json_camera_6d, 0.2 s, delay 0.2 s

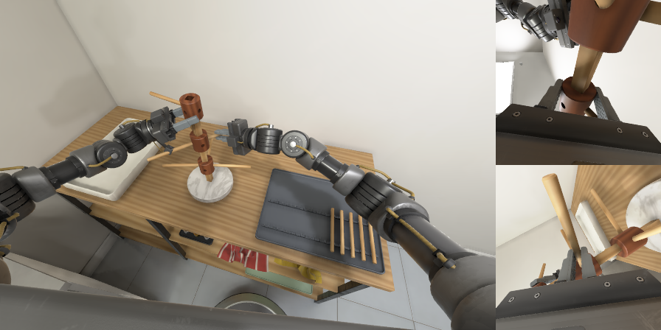R -102 -108 696, -80 -18 58, 15 86 48, 12. L -165 -157 590, 93 -35 -6, -24 -75 62, 57. Base. Camera 727, 0 -64 -77
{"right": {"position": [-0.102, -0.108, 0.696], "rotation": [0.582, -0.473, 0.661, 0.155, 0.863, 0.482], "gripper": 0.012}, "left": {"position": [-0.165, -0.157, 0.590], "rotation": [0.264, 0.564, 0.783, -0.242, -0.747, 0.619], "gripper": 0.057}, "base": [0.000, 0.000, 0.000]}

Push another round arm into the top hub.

{"right": {"position": [-0.092, -0.108, 0.692], "rotation": [0.581, -0.472, 0.663, 0.154, 0.864, 0.480], "gripper": 0.024}, "left": {"position": [-0.165, -0.155, 0.594], "rotation": [0.257, 0.569, 0.781, -0.242, -0.745, 0.622], "gripper": 0.047}, "base": [0.000, 0.000, 0.000]}
